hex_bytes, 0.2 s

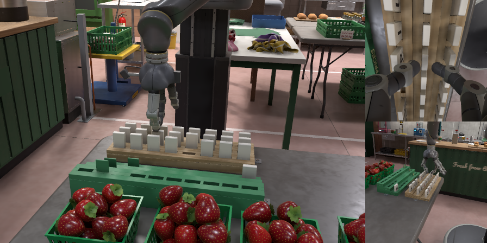R -64 402 965, 0 100 2, 17 -2 99, 18, tips 0 -22 176, 30 117 164, 0 19 178, -30 118 162. Base. Camera 500, 1 38 92, 100 -2 0

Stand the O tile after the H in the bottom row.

8007FC888800800800E1D8008008008007F380B800800800800800800800800800
